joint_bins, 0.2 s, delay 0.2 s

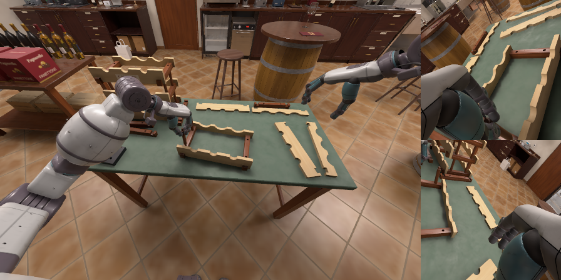R joints 119 77 -86 112 96 -58 -5, 668 -356 275, 0 0 -100, 77 64 1, 84, tips 21 5 153, 30 110 155, 6 110 154. L joints 57 44 -26 123 61 -82 -1, 631 164 136, 2 -1 -100, -66 75 -2, 3, tips 22 -45 153, 30 -67 154, 6 -70 155. Torso joints 442. Base. Head 5 50. Camera 211 7 592, 64 5 -77, 8 -100 0

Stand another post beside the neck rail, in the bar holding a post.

128 128 128 128 128 128 128 182 128 128 128 128 128 128 128 128 128 126 128 128 128 126 131 126 0 128 128 128 128 128 128 128 128 128 128 128 128 128 128 128
